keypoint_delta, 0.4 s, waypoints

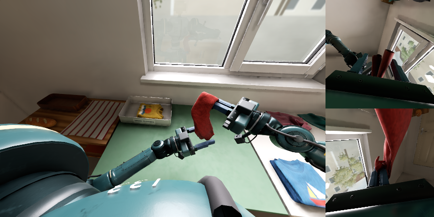R 169 235 300, -70 0 71, -71 15 -69, 4. L 183 379 264, 94 -30 17, -17 1 98, 66. Base. Head 22 42. Camera 626, 0 67 74, 100 0 0

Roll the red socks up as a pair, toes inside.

R500500500497500497503499503 L500500500500499495499499504 B500500500 E499500
